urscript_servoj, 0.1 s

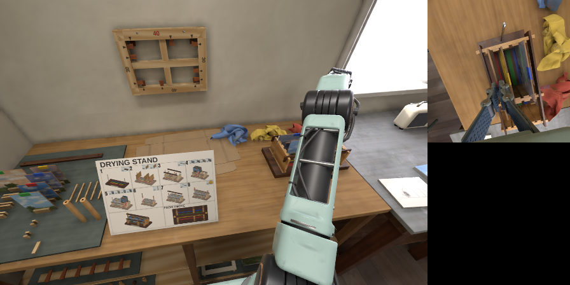R joints 30 60 -19 45 17 76 46, 570 -407 199, 1 0 -100, 100 0 1, 3. Torso joints 453. Base. Camera 3 122 746, 74 -11 -67, -15 -99 0
servoj([0.5245, 1.0519, -0.3311, 0.7857, 0.3010, 1.3343, 0.8075])
rq_move(250)
set_torso([0.453])
set_base([0.000, 0.000, 0.0000])

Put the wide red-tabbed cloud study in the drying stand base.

servoj([0.5184, 1.0718, -0.3264, 0.8295, 0.3042, 1.2693, 0.8022])
rq_move(255)
